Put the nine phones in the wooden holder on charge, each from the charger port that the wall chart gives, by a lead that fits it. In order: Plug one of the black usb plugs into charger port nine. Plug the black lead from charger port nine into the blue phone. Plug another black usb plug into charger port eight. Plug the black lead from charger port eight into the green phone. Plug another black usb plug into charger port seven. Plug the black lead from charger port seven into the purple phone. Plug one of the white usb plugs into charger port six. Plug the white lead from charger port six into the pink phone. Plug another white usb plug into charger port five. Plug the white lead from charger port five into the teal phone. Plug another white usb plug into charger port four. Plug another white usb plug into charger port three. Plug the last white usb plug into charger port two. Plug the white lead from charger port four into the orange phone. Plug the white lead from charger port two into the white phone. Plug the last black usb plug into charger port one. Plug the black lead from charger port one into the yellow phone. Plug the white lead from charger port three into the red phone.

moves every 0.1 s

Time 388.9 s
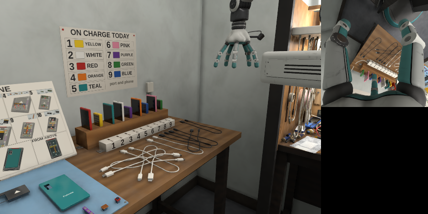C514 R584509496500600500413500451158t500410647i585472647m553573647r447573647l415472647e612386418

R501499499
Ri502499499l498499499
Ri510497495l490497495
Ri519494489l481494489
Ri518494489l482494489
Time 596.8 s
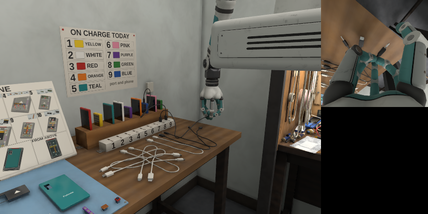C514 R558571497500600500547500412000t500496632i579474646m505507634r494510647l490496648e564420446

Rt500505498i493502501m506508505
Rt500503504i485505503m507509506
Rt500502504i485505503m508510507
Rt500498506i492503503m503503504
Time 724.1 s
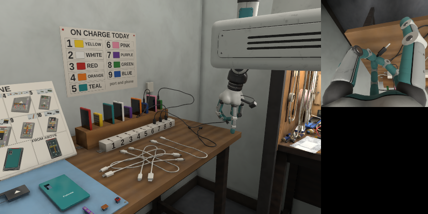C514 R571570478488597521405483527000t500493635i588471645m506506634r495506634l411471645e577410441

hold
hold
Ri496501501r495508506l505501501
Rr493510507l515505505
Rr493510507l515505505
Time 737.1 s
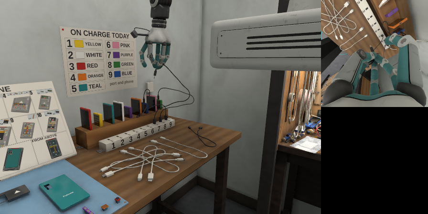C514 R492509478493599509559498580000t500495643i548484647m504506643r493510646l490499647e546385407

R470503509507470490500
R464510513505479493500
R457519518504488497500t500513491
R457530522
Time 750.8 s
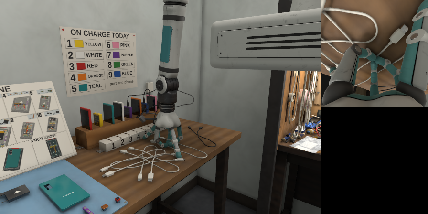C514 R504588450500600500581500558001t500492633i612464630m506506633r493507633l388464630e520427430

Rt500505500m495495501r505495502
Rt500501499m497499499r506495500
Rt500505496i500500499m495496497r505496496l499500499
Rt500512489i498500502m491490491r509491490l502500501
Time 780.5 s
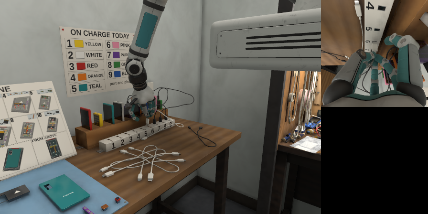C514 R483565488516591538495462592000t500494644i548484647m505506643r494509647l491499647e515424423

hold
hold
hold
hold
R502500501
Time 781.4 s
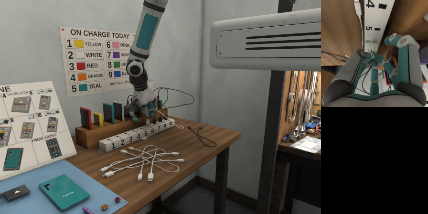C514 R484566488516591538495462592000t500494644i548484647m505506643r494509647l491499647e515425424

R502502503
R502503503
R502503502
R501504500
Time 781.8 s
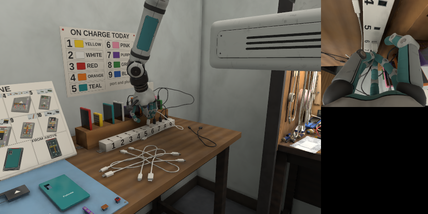C514 R484567490516591538495462592000t500494644i548484647m505506643r494510647l491499647e515426425

R499504499
R498505497
R498507497
R499508497
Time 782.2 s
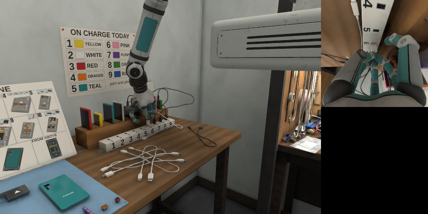C514 R483568489516591539495462592000t500495644i548484647m505506643r494510647l491499647e514427425

R501509498r507488492
R502509499499500500500
R503510499
R502508499
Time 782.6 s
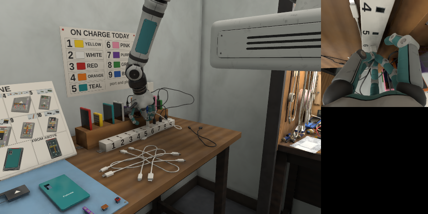C514 R482570489516591538495462592000t500495644i548484647m505506643r494510646l491499646e514429425

R503507499
R503503499
R503499499
R503497499
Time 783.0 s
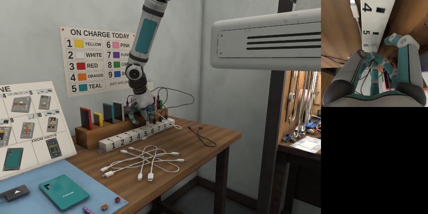C514 R482569489516591538495462592000t500495644i548484647m505506643r494510646l491500646e514428425

R503497500
R502497500
hold
hold
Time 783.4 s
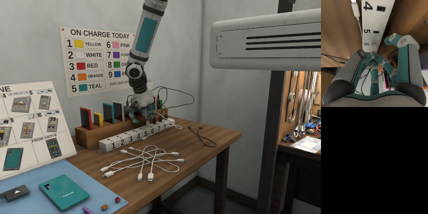C514 R483569489516591538495463593000t500495644i548484647m505506643r494510646l491499646e514427425

hold
hold
hold
Rt500491499m504505500r495504500l494496501
hold
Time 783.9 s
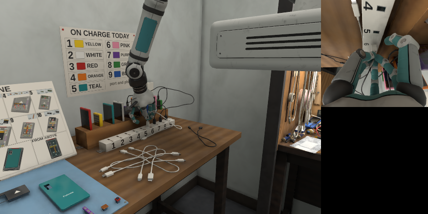C514 R483569489516591538495463593003t500492643i548484647m506506642r493510646l489498647e514427425

Rt500491499
Rt500487502m504506501r496505501l494497500
Rt500485503m504507502r496505501l494497500
Rt500484503m505507502r497504500l494498500
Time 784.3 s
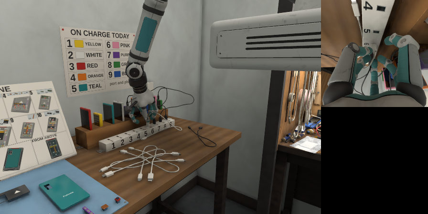C514 R483568489516591538495463593025t500476645i548484647m510514643r488516647l482494647e514427425

Rt500485502m505508502l496498500
Rm505508502
Rt500494501m506508502
Rm506508501
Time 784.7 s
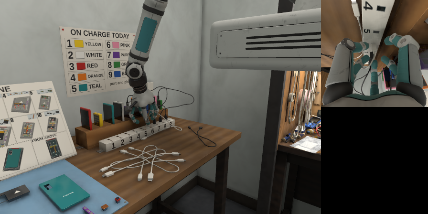C514 R483568489516591538495463593041t500464646i548484647m516522646r487518646l479493647e514427425

Rm505507501
hold
hold
hold
R495493496
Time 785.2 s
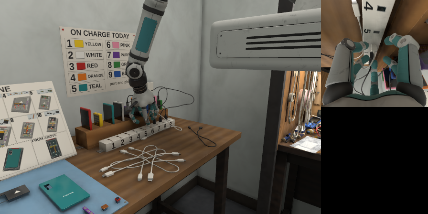C514 R483568489516591538495463593045t500463647i548484647m519526646r487518646l479493647e514427425

R490487491
R488479487
R492475484499500500500
R498475485495500502500
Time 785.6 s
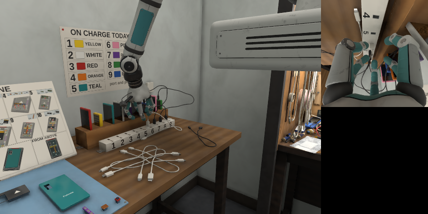C514 R478561484516591538495463593046t500463647i548484647m520528646r487518646l479493647e513421420

R507479486490500503500
R512483489487500504500
R514485490487500505500
R513488491489501505500
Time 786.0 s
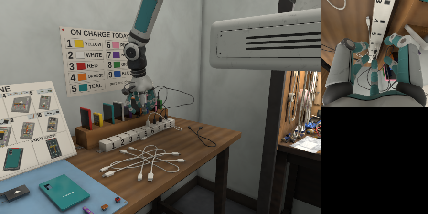C514 R481553478510597523496478597046t500463647i548484647m520528646r487518646l479493647e520412420

R510491493492501504500
R506495496
R503497499498500501500
hold
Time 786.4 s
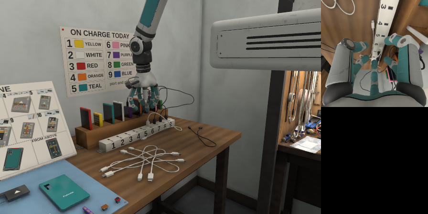C514 R483551476507599516498485599046t500463647i548484647m520528646r487518646l479493647e523409420

hold
R516500490499504499500t500494498i527491501m505506498r502497491l470491506
R532501481498509498500t500498494i565479482m502503494r503497486l411471485
R541505477496516497500t500502490m500500490r502498488l412472481
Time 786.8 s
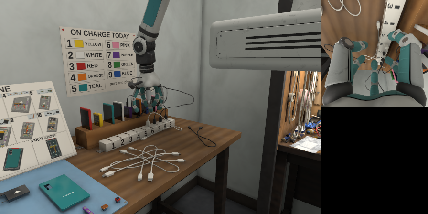C514 R490551472509599513504486599048t500460645i572476648m522531644r489515639l452484654e525406420

R542512479494521496500t500508488i541487481m496495489
R536526486494524496500t500510491m495493491
R528536493495523495500t500509495m494492495
R519536496496516496500t500506498m494491498l497499497
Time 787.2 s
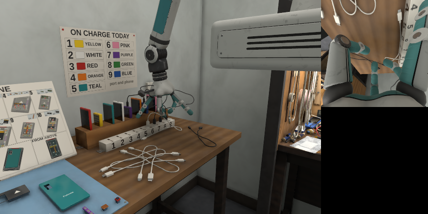C514 R505561465517599501535493593035t500471633i613463629m517524633r490515633l388464630e526411425

R512528498498509498500t500506500m494491500
R506515499t500506500m497496500
R502505499t500506500m497496500
Rt500505500
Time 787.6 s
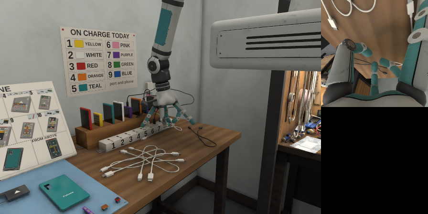C514 R508570464519598498543494590025t500477633i613463629m513517633r490515633l387463629e525417429

Rt500501499m499499499r501499499
Rt500504497i498501502m497496497r503496497l503501503
Rt500500499i499500500m499500500r500500499l500500501
Rt500503499i499500501m498498499r501498499l502501502
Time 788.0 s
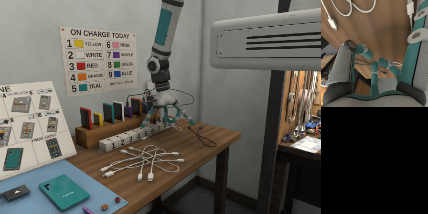C514 R508570464519598498542494590018t500482631i612464630m510514631r491513631l388464630e525417429

Rt500505498i495501504m497496498r502497498l504501504
Rt500506496i494502505m497495496r503495496l507502506
Rt500499502i501500499m501501501r498502501l497499497
R501501500r497504503
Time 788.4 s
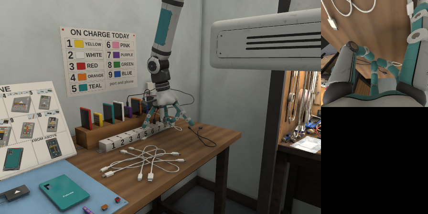C514 R508570464519598498542494590011t500486629i607465634m508511629r492510629l393465634e525417429

R502513501
R502526502
R502527501
R501520500
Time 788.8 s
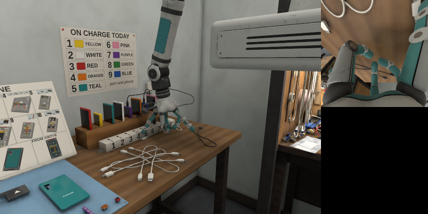C514 R508578465519598498542494590019t500482632i612464630m510514632r489514633l387463629e523425432

R501512499
R501507500
hold
R502500499
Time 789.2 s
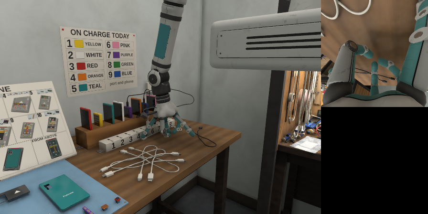C514 R508582465519598498542494590019t500482632i612464629m510514632r489514633l387463629e522428433

R506499494
R512499490
R515499488
R515500488
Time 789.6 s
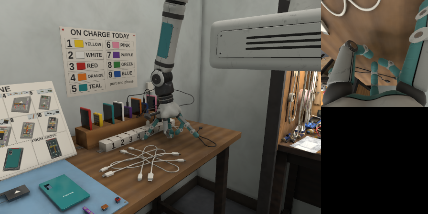C514 R512582462519598498542494590019t500482632i613464629m510514632r489514633l387463629e523426432

R514500488
R514499489
R515499490
R516499492
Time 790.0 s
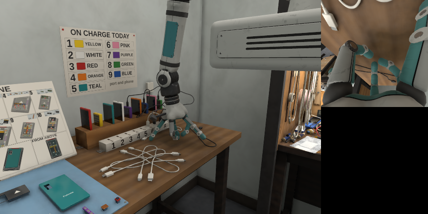C514 R517582457519598498542494590019t500482632i613464629m510514632r489514633l387463629e525424432

R516499493
R516499494
R516500494
R515499494
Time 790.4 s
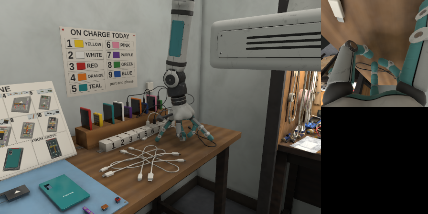C514 R524582454519598498542494590019t500482632i613464629m510514632r489514633l387463629e528422433

R510499496
R504498498
R501492499
R501484500
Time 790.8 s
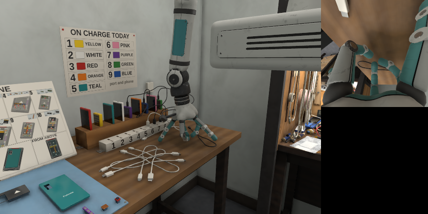C514 R526581453519598498542494590019t500482632i613464629m510514632r489514633l387463629e529420433

R501473500
R501465499
R501466499
R501474499
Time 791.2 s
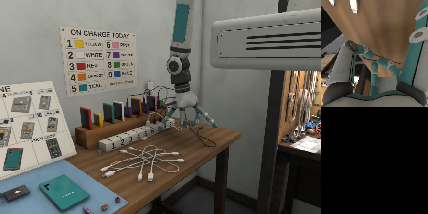C514 R526568453519598498542494590019t500482632i613464629m510514632r489514633l387463629e532409428

R501486500
hold
R501499500
hold
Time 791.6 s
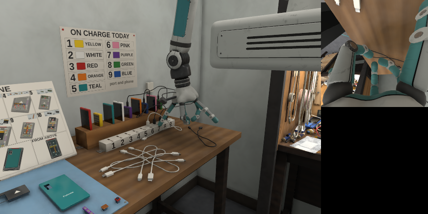C514 R526564453519598498542494590019t500482632i613464629m510514632r489514633l387463629e533407427

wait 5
R500500500
hold
hold
hold
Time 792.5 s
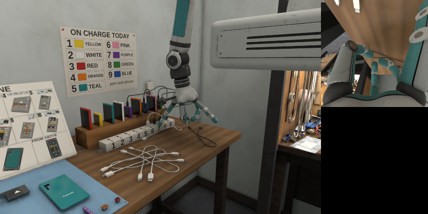C514 R526565453519598498542494590019t500482632i613464629m510514632r489514633l387463629e533407427

R488504507
R475509514
R469512517
R470513517
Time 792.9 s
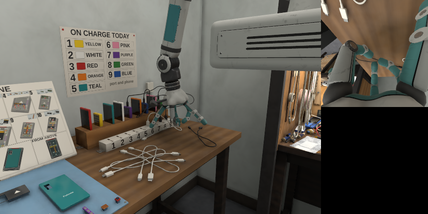C514 R516569459519598498542494590019t500482632i613464629m510514632r489514633l387463629e529412428

R473515515
R477518513
R486521508
R495521503
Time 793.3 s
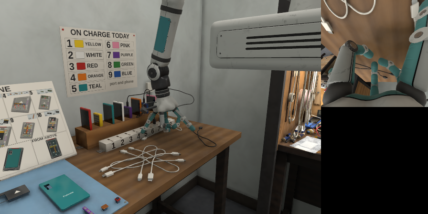C514 R507577464519598497542494590019t500482632i613464629m510514632r489514633l387463629e523423431

R499517500
R501512500
R501508500
R501506500
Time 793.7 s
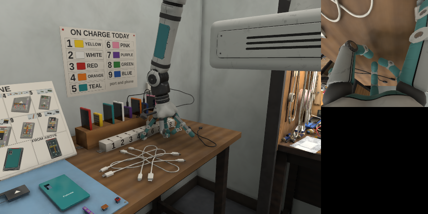C514 R507582464519598498542494590019t500482632i613463629m510514632r489514633l387463629e522428432

hold
hold
Ri499500501
hold
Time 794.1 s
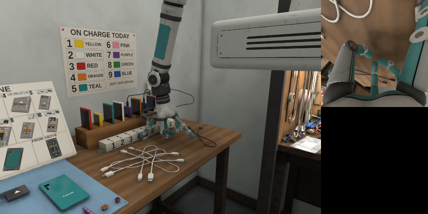C514 R507583464518598498542494590019t500482632i614463628m510514632r489514633l387463629e522428432

hold
Ri498500502
hold
hold
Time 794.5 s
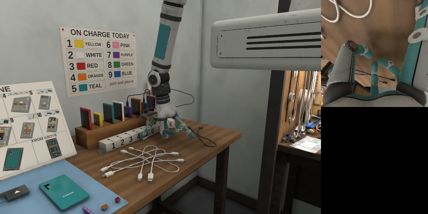C514 R507583464518598498542494590020t500482632i614463628m510514632r489514633l387463629e522428432

Ri499500501
hold
hold
R504501498
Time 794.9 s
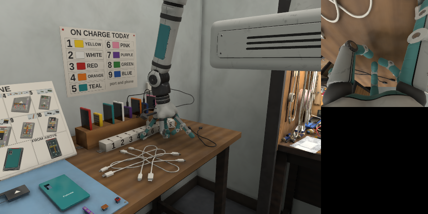C514 R507583464518598498542494590020t500482632i614463628m510514632r489514633l387463629e522428432

R507501496
R511500494i499500500
R514500493
R517500491i498500502
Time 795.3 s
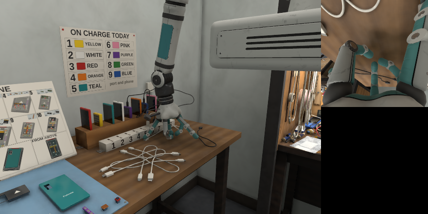C514 R511583462518598498542494590020t500482632i615463627m510514632r489514633l387463629e523427433

R519500490i497500502
R521500489i497500502
R522500488i497500502
R523500488i495501504
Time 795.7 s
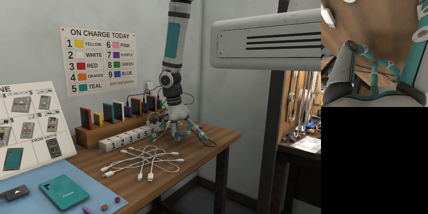C514 R519583458518598498542494590020t500482632i615463626m510514632r489514633l387463629e526424433

R524500489i494501505
R523500491
R521500492i495502505
R515500494i495502505
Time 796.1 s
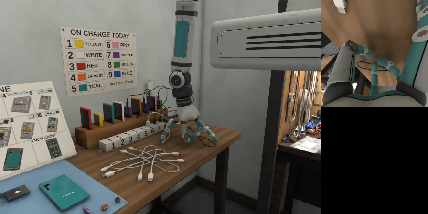C514 R529583453518598498543494590020t500482632i614463627m510514632r489514633l387463629e530422435

R509500496
R505500499i496501504
R503499500i494501505
R501493500i494502506
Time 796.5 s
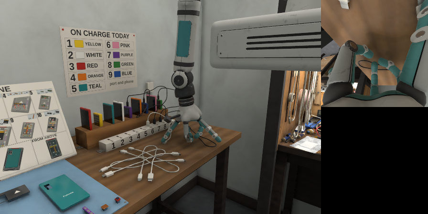C514 R530583453518598498542494590020t500482632i613463628m510514632r489514633l387463629e531422435

R501485499
R501473500i498501502
R500464500i502499498
R501466500i504499497
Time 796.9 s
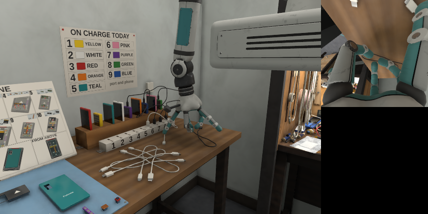C514 R530571453519598498542494590020t500482632i610464632m510514632r489514633l387463629e533413431

R501474499
R501486500
hold
Ri502499498
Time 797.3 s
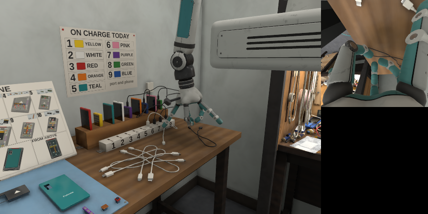C514 R530566453519598498542494590020t500482632i611464631m510514632r489514633l387463629e535407428

Ri502499498
hold
hold
hold
R496498501498491501500
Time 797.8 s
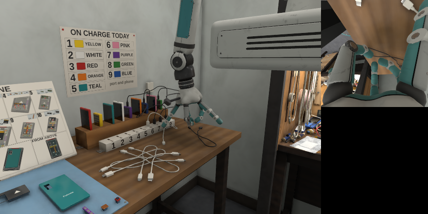C514 R530566453519598498541494591020t500482632i613463629m510514632r489514633l387463629e535407428

R492496503497481502500
R489496504496475503500
R488496504496473504500
R488496504496472504500
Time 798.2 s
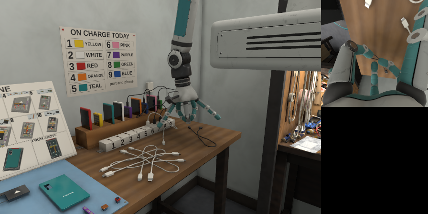C514 R525564455515599498505501600020t500482632i613463629m510514632r489514633l387463629e535407427

R487496504496471503500
R487496504496471503500
R487497504497472503500
R488498504497472504500
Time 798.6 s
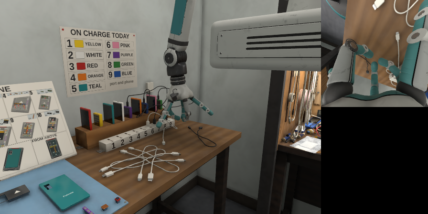C514 R519563457511599499463505593020t500482632i613463629m510514632r489514633l387463629e533406426

R488498504497471504500
R488498505498471503500
R487499504498471503500
R486500503498471503500
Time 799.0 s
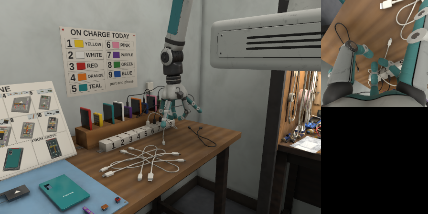C514 R513563459507600499427506569020t500482632i613463629m510514632r489514633l387463629e532407426

R487500504498471503500
R488501504499471503500
R488501504499471503500
R487501504499472503500
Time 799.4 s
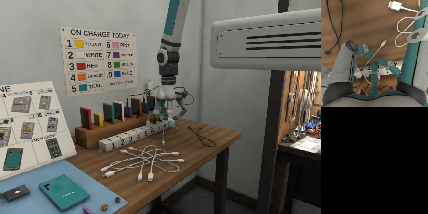C514 R508563461504600499407504537020t500482632i613463629m510514632r489514633l387463629e531408426

R488502504499474503500
R487506504500482503500
R487510503501491502500
R491507502
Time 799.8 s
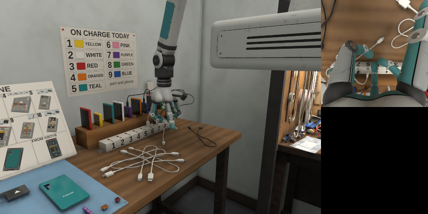C514 R501567463500600500400500509020t500482632i613463629m510514632r489514633l387463629e528412427

hold
R501499500
hold
hold
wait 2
